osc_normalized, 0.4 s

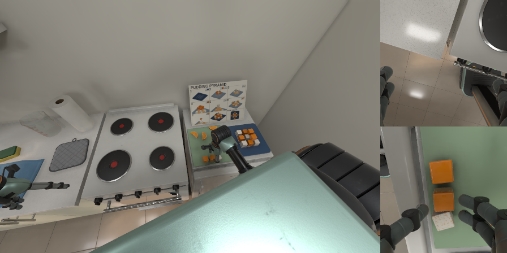R 346 -285 70, 0 -1 -100, 96 -27 0, 39, tips 0 -28 146, 12 27 147, -12 27 147. L 419 458 244, 0 0 -100, 0 -100 0, 126, tips 0 75 145, 12 -74 147, -12 -74 147. Base. Head -24 54. Camera 119 -28 791, 54 -24 -81, -41 -91 0

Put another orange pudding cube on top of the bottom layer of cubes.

[-0.020, -0.010, -0.062, -0.001, 0.002, 0.016, 0.39, 0.000, 0.000, 0.000, 0.000, 0.000, 0.000, 0.000, 0.000, 0.000, 0.000, -0.003, 0.001, 0.000, 0.000, 0.000, -1.00, 0.000, 0.000, 0.000, 0.000, 0.000, 0.000, 0.000, 0.000, 0.000, 0.000, 0.000, 0.000, 0.000, 0.000]
